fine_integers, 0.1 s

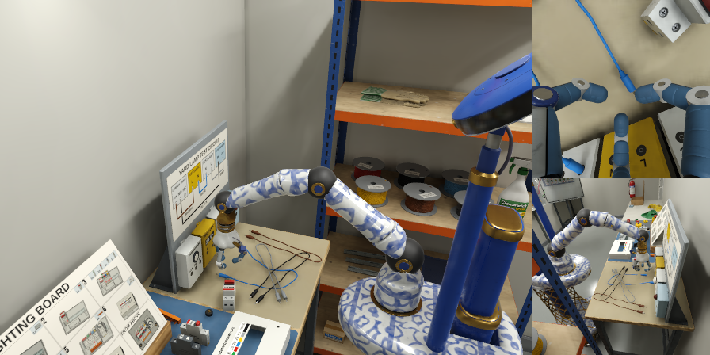R 635 38 64, 1 0 -100, 86 50 1, 34, tips 0 -25 133, 22 13 132, -22 13 133. Base. Camera 119 1094 1013, 30 -84 -46, -94 -34 1
63531,3820,6447,15618,27164,87,3443,0,-2525,13252,2161,1281,13222,-2183,1274,13294,0,0,0

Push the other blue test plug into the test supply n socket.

62996,3838,3057,15738,27098,83,3463,0,-2571,13254,2232,1291,13219,-2117,1243,13302,12,-1,0
